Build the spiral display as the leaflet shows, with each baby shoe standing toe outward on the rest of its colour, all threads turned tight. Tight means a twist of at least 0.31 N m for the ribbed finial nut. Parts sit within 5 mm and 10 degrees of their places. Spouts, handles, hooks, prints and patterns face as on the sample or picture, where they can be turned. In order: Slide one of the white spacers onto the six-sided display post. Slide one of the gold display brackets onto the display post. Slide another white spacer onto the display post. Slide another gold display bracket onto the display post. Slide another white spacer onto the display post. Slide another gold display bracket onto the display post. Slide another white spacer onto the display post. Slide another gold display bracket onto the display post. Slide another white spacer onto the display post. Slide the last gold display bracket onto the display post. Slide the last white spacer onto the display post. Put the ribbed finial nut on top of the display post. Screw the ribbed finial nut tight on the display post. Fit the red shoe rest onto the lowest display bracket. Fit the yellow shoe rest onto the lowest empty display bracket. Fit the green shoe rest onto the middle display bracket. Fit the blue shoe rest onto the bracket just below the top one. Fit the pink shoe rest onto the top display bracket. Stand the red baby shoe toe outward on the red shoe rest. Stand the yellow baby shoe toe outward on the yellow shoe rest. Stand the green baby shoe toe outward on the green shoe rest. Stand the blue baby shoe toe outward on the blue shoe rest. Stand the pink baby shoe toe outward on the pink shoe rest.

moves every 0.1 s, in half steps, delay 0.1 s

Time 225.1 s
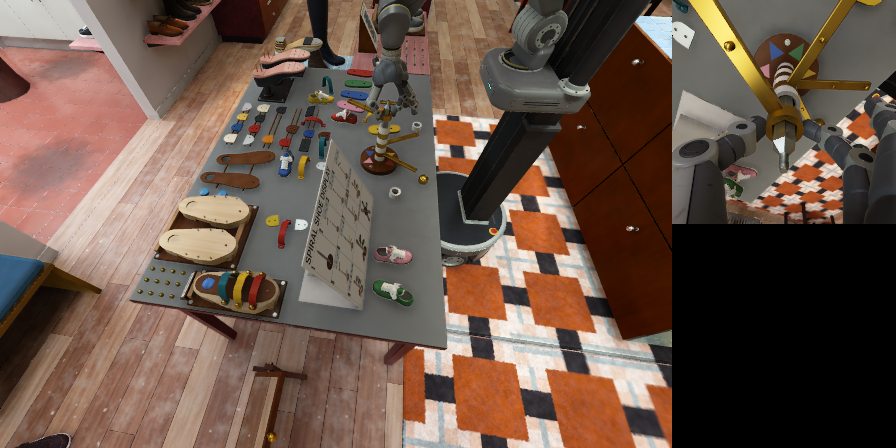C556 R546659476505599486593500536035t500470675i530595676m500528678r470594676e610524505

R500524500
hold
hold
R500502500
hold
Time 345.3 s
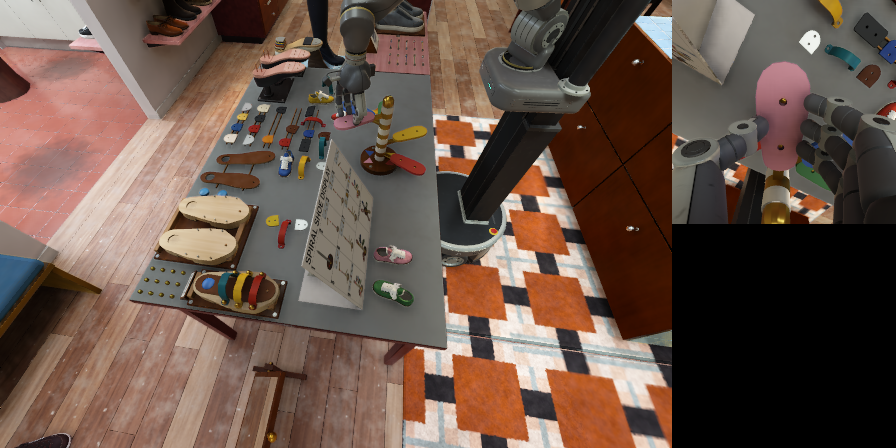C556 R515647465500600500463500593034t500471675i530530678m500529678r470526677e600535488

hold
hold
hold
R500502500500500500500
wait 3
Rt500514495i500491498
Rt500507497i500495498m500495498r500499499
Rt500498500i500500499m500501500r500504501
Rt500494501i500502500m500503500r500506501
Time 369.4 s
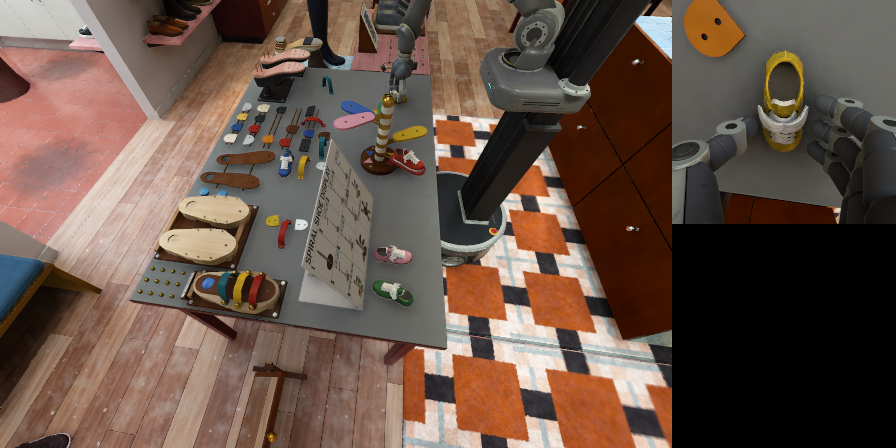C556 R578704583500600501496499600059t500458676i530540678m500541678r470540678e601545555

R499502498498500501500
hold
hold
R500514500
R503522501t500504500i500495500m500495500r500496500
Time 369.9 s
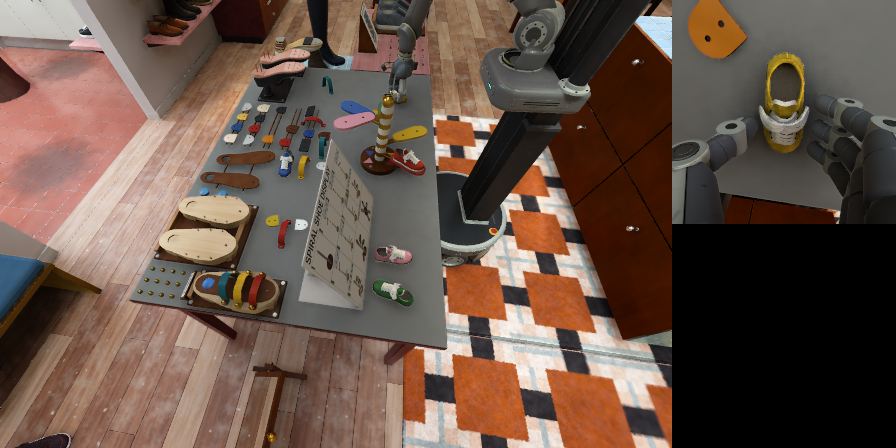C556 R578704583500600500496500600059t500458676i530540678m500541678r470540678e601546556

R503516501t500512500i500487500m500487500r500488500
Rt500512500
Rt500512500i500488500m500488500r500488500
Rt500501499i500500499m500499499r500501500
Rt500505498i500501499m500497498r500500499
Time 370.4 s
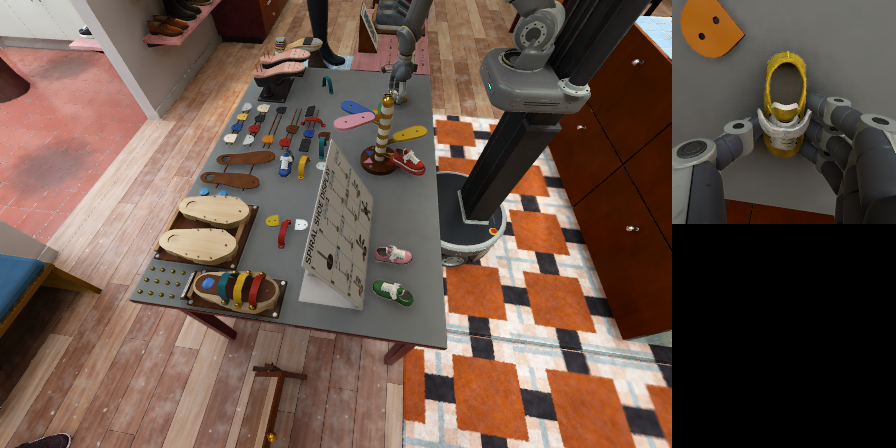C556 R578706583500600500496500600042t500466677i530528679m500531679r470530679e601547557

Rt500510496i500499498m500495497r500498498
Ri500497499
Rt500511497i500495499m500492498r500494499
hold
Rm500492499
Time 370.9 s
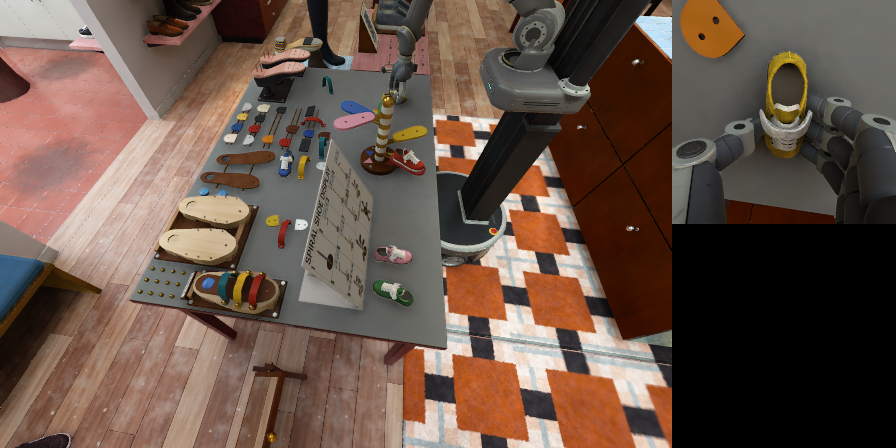C556 R578706583500600500496500600039t500468675i530527677m500531678r470530678e601547557

hold
Rm500492499
R500498500
R499476496
R494450490500498500500
R485430467500496500500
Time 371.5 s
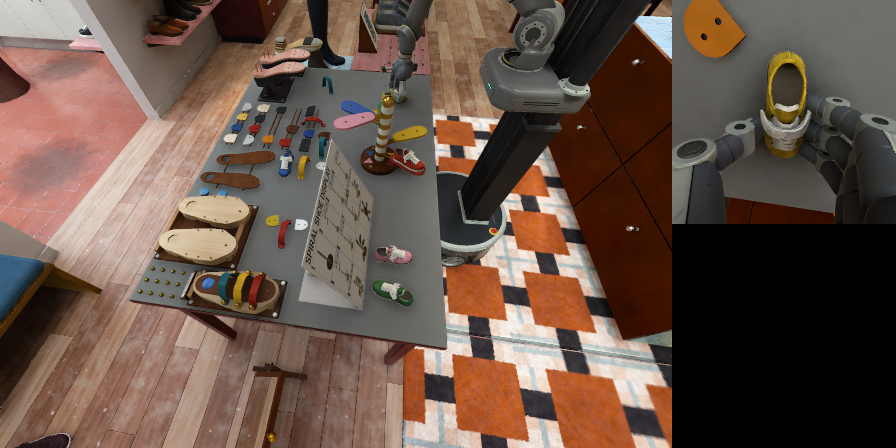C556 R578702582500600500496500600038t500468675i530527677m500530678r470529678e603542553

R476420443500494500500
R471418425500494500500
R471422419499492498500
R472428416499490498500
R475434411499490498500
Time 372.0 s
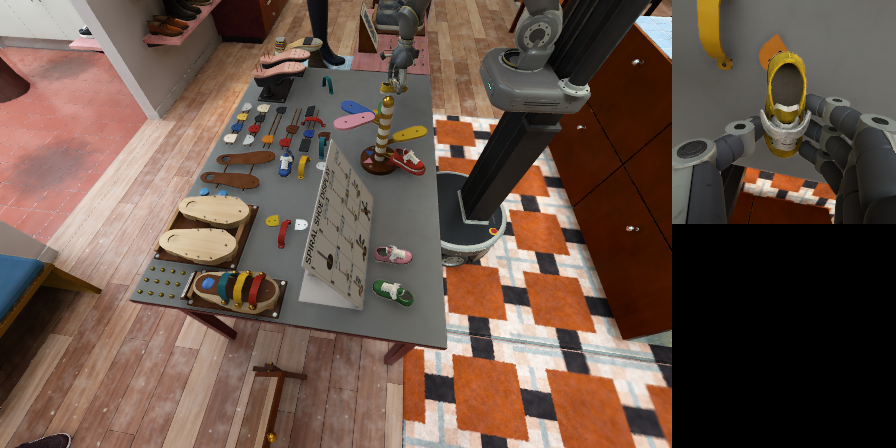C556 R570678562500600500488500599038t500468675i530527677m500530678r470529678e611526532

R481438405499492498500
R486446401500490500500
R490454397500490500500
R495464393497490499500
R502476388497488499500
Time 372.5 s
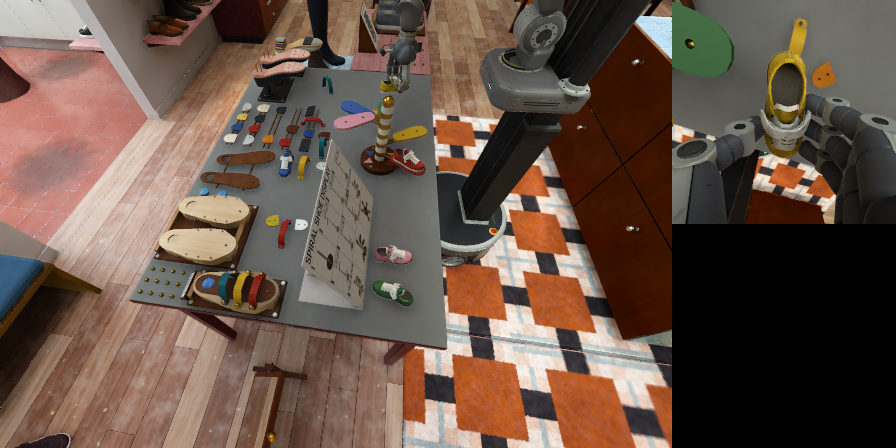C556 R567664537500600501480499598038t500468675i530527677m500530678r470529678e623517515

R510488387499488498500
R518498386500488500500
R525510387498488501500
R533520391498490501500
R535528397497490499500
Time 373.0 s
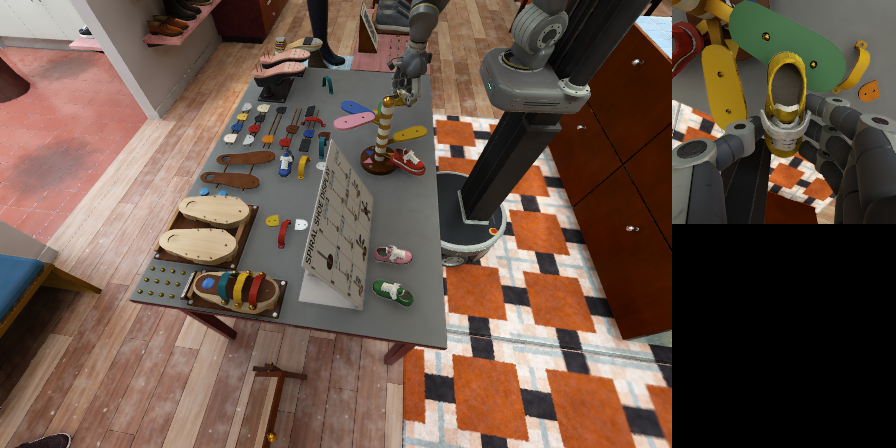C556 R571662505500600501469499595038t500468675i530527677m500530678r470529678e629515504

R534528416499490498500
R527524441
R515514471498498501500
R505506492
hold
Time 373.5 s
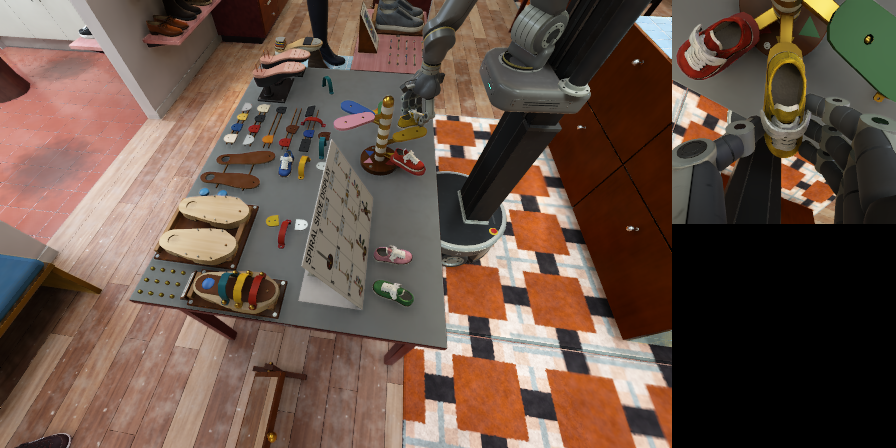C556 R578667488500600501464499593038t500468675i530527677m500530678r470529678e628516499

hold
R498524501498500501500
R498546501
R498548501498500501500
R498538501
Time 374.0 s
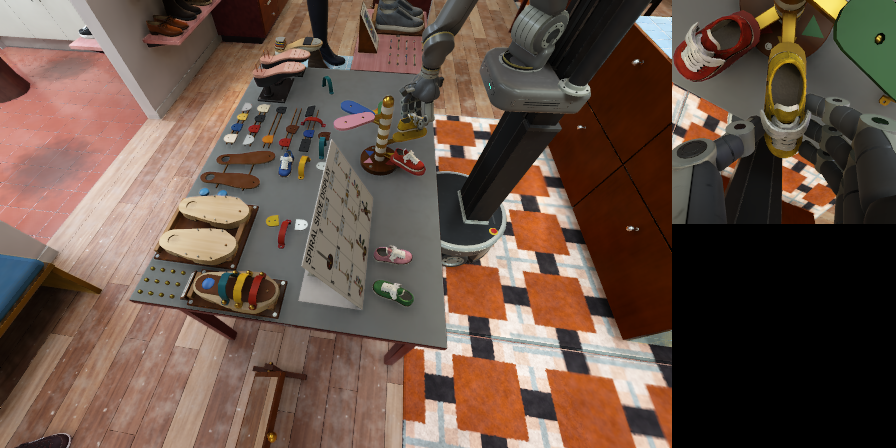C556 R578675488500600499464500593038t500468675i530527677m500530678r470529678e621519498

R501528502
R500518500t500508498m500494498r500496499
R500510500t500503500i500499500m500498500r500499500
Rt500499500i500501500m500501500r500501500
Rt500498500i500502500m500502500r500502500
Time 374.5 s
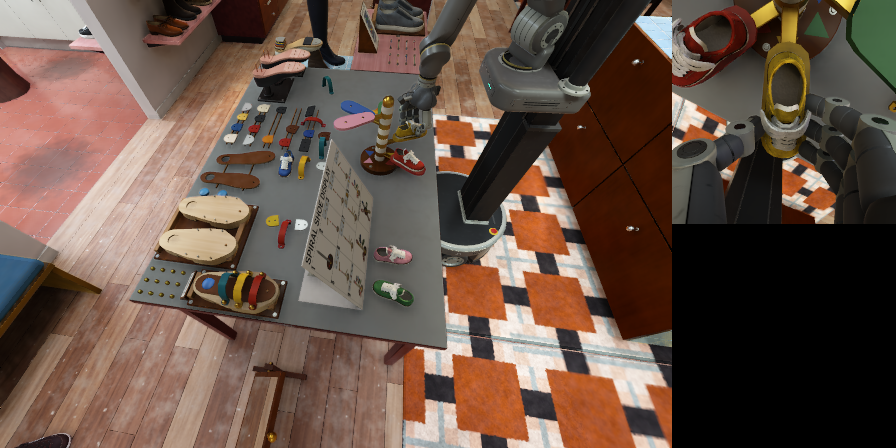C556 R578679488499600499464501593040t500467676i530527677m500531678r470530678e617521497

Rt500497500i500504500m500504500r500504500
Rt500496500i500505500m500504500r500505500
Rt500494500i500507500m500506500r500506500
Rt500496500i500506500m500504499
hold
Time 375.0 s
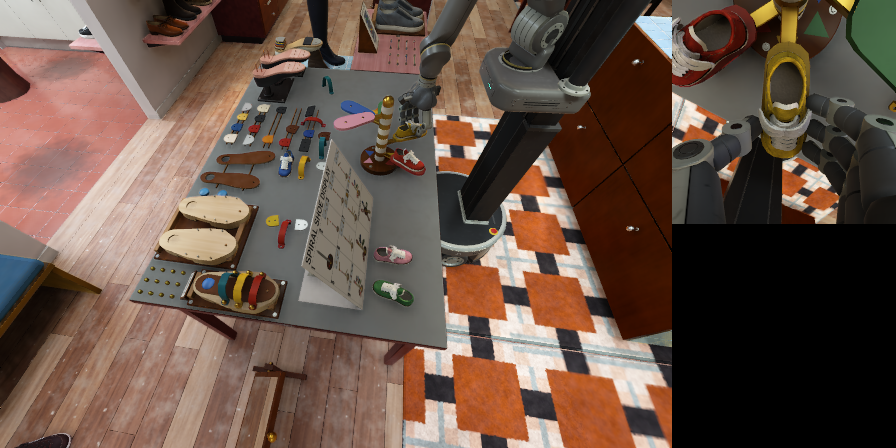C556 R578679488499600499464501593052t500461675i530535677m500537678r470536678e617521497

Rm500501500
hold
Ri500501500
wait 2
R500476500t500497500i500503500m500502500r500503500
R497444499
R492418490500494500500
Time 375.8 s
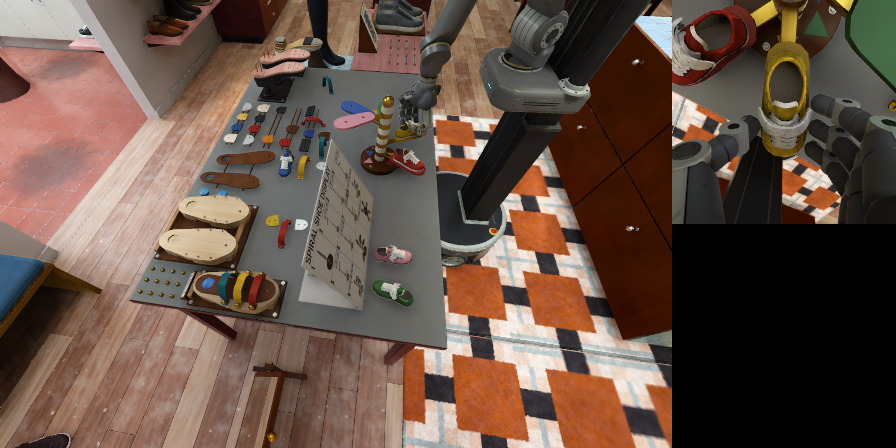C556 R578674488499600499464501593055t500460675i530538678m500539678r470538678e623518498

R483406479500486500500
R475402469502478499500i500501501m500501500
R470404462501474497500
R468404456499472498500
R468404456500472500500
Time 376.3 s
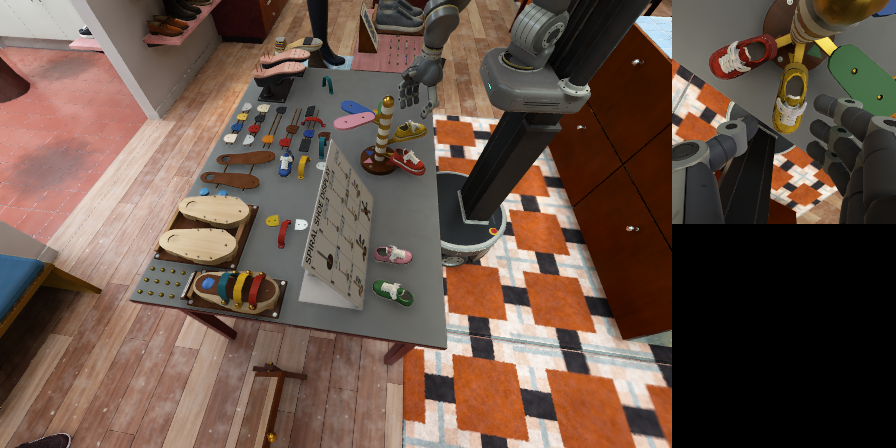C556 R572648481499600499448500586058t500458675i530540678m500540678r470540678e641511503

R468404456500472500500
R469406458501472497500
R475424462501476497500
R480444471500484500500
R490470485500490500500
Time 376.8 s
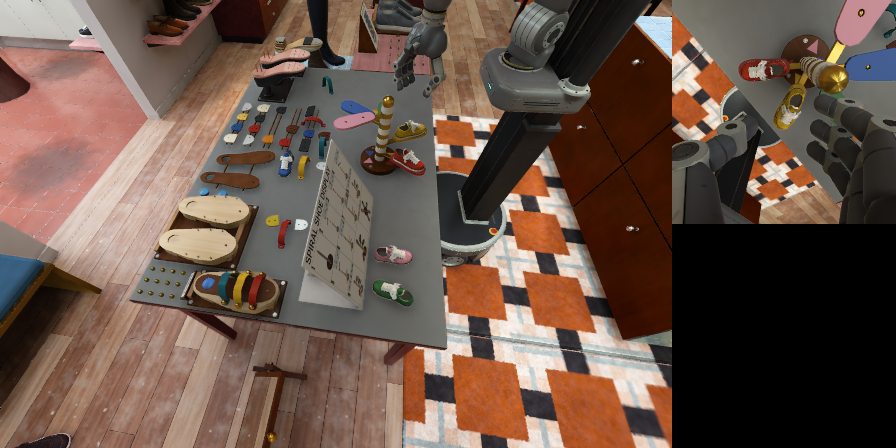C556 R565623470500600500429500571058t500458675i530540678m500540678r470540678e646510504

hold
hold
hold
hold
hold
B500500503
